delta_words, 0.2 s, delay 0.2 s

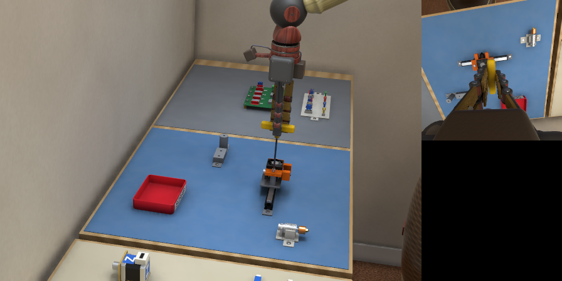R 188 650 1466, 1 100 -1, -28 -1 -96, 14. Camera 844, 2 43 90, 100 -4 0

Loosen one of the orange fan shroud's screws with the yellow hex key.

R up 8 away 4 cw 48 close 14
